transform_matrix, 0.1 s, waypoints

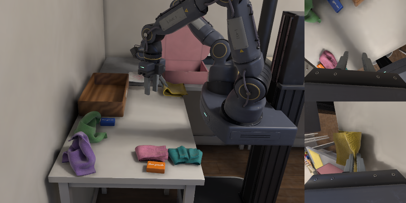R 331 -304 806, -61 1 -79, 79 0 -61, 8. L 413 88 943, 0 0 -100, -65 -76 -1, 38. Base. Camera 440 1113 1371, -3 -91 -42, -100 2 3
right matrix: 0.006 0.789 -0.614 0.331 1.000 -0.003 0.007 -0.304 0.004 -0.614 -0.789 0.806; gripper: 0.008
left matrix: 0.762 -0.648 0.002 0.413 -0.648 -0.762 0.005 0.088 -0.001 -0.005 -1.000 0.943; gripper: 0.038
base: 0.000 0.000 0.000

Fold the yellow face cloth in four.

right matrix: 0.005 0.788 -0.616 0.355 1.000 -0.002 0.006 -0.304 0.003 -0.616 -0.788 0.805; gripper: 0.005
left matrix: 0.756 -0.655 0.008 0.413 -0.655 -0.756 0.005 0.088 0.002 -0.009 -1.000 0.943
